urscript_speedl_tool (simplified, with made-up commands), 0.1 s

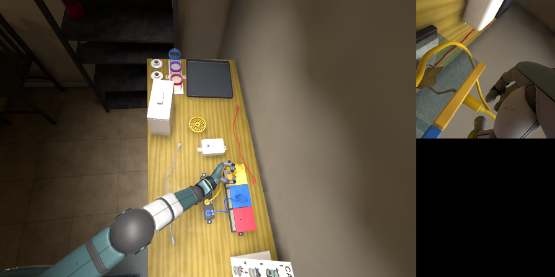R 259 885 215, 98 18 -1, 1 1 100, 15, tips 17 26 106, 17 68 108, 6 43 74. Base. Camera 1818, 13 91 39, 99 -14 0

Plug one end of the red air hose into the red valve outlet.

speedl(in_tool([-0.036, 0.002, -0.095, -0.05, 0.12, -0.13]), a=5)
rq_move(215)
set_thumb([0.000, 0.000, 0.000])
set_index([0.000, 0.000, 0.000])
set_middle([0.000, 0.000, 0.000])
set_base([0.000, 0.000, 0.00])
